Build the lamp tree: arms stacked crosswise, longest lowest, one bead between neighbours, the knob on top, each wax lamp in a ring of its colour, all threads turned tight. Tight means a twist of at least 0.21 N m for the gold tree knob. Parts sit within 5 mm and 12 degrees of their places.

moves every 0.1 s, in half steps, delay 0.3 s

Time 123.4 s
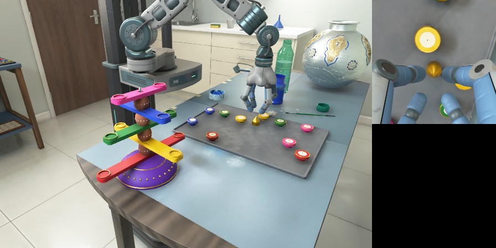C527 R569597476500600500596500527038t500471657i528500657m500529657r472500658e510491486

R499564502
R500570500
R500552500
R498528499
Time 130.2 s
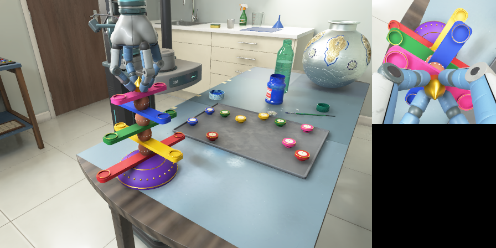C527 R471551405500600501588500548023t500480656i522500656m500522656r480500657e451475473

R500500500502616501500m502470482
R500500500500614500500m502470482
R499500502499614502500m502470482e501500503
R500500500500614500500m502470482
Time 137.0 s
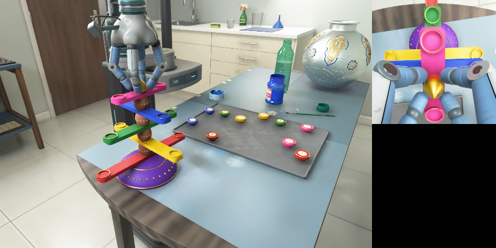C527 R471551405500600501501499600030t500475657i524500657m500525657r475500658e450476473

Rt500512494i482500491m500481491r519500490
Rt500519489i471500482m500470482r530500481
Rt500521488i468500480m500468480r532500479
R500498500500524500500t500520489i469500481m500469481r532500480
R500498500500568500500
R500498500500600500500
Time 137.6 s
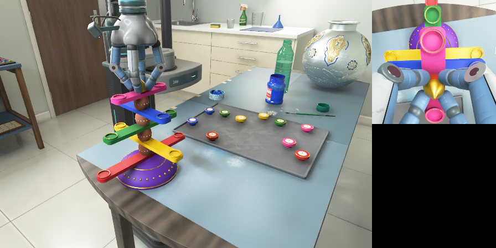C527 R471551405500600501501499600024t500479657i522500657m500522657r479500658e450476473

R500496500499612502500e501500503
R500496500499614502500
R500498500500612500500
R500498500500612500500
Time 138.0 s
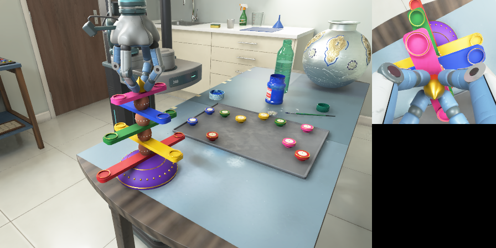C527 R471551405500600501541499591023t500479656i521500657m500521657r479500657e451475473

R502498501500612500500
R502498501500612500500
R502496501500612500500e500500500
R500496500501614503500
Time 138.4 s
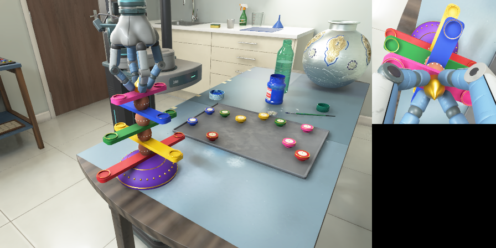C527 R471551405500600501595500532023t500479656i521500657m500521657r479500657e451475473

R500498500500614500500
R500498500500612500500
R500498500500612500500
R500498500502612501500
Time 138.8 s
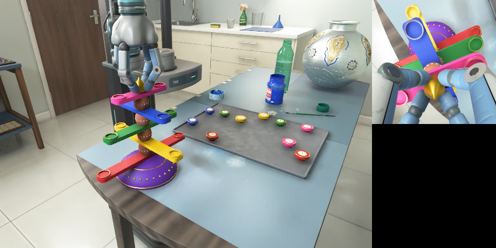C527 R471551405500600501588500452023t500479656i521500657m500521657r479500657e452474473

R500496500500612500500e503498499
R500496500500612500500
R500498500500614500500
R500498500502614501500
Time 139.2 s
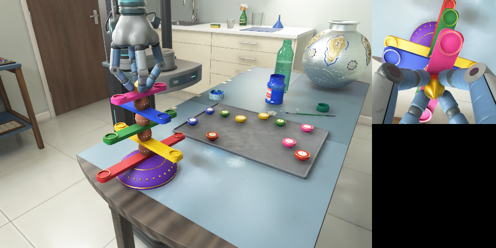C527 R471551405500600500524500403023t500479656i521500657m500521657r479500657e453473474

R500498500502612501500e503498499
R500498500500612500500
R500496500500612500500
R500498500500612500500
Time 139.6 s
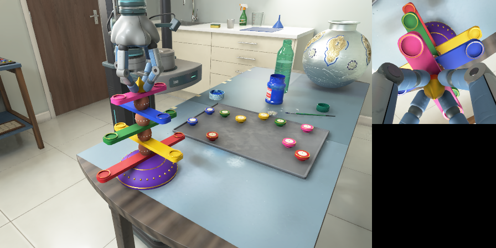C527 R472551405500600500445500416023t500479656i521500657m500521657r479500657e454472474

R500498500500612500500
R500496500500614500500e504500500
R500498500502614501500
R500498500500612500500
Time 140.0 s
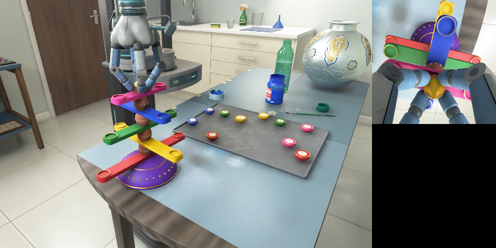C527 R472551405500600500402500483023t500479656i521500657m500521657r479500657e455471474

R500498500499612502500
R500496500499588502500
R500496500500544500500
hold
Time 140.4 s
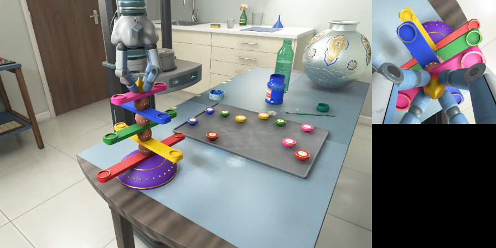C527 R472551405500600500421500561023t500479656i521500657m500521657r479500657e456471474

hold
R500496500500500500500
Rt500514493i476501487m500476487r524501486
Rt500505498i491500496m500492496r509500496
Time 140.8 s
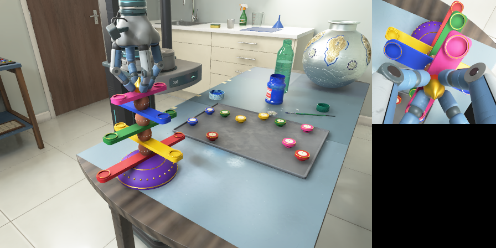C527 R472551405500600500450499587023t500479656i521500657m500521657r479500657e458470474

Rt500499500i501500500m500501500r499500500
Rt500497500i503500500m500503500r497500500
R499498502t500497500i503500500m500503500r497500500
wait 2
Ri501500500r498500500
R500500500500492500500t500499500i501500500
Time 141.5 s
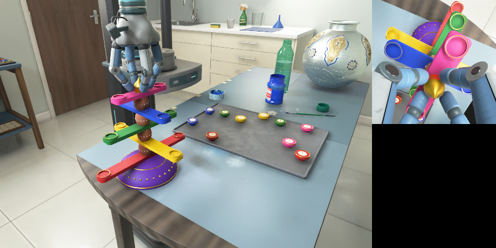C527 R472551405500600500450500587030t500476657i524500657m500525657r476500658e458470474

R500500500500454500500t500498500i502500500m500501500e490504498
R500500500500414500500
R500500500500394500500
R502500501500388500500
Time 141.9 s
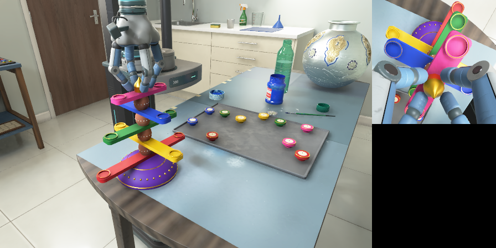C527 R471551405500600500445500584032t500475657i526500657m500526657r474500658e458470474

R500500500500388500500
R500500500501388498500
R500500500501388498500e486506497
R500500500500388500500
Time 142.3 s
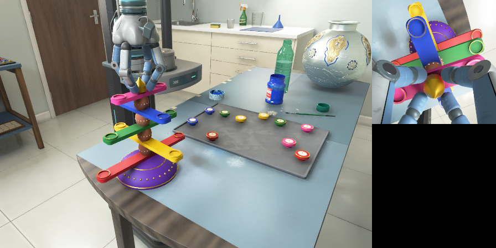C527 R472551405499600500402499522034t500473657i527500657m500527657r473500658e456471474

R499500502500388500500
R502500501500388500500
R501500498500388500500
R498500499500388500500
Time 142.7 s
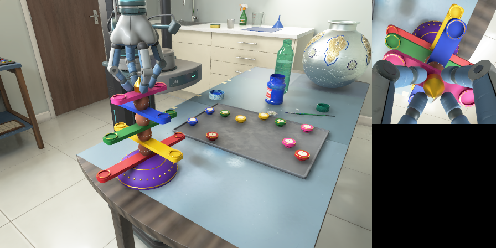C527 R471551405500600500417500444034t500473657i527500657m500527657r473500658e454472474

R500500500501388498500
R502500501500388500500e490510498
R500500500500388500500
R499500502500388500500
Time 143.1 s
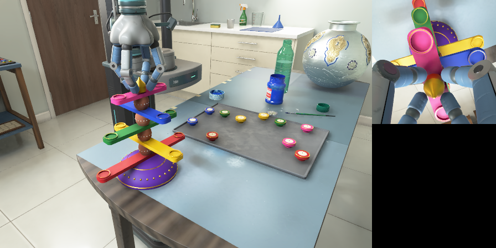C527 R471551405500600500485500401034t500473657i527500657m500527657r473500658e453472474

R500500500500388500500
R500500500500388500500
R500498500500388500500
R500500500500388500500
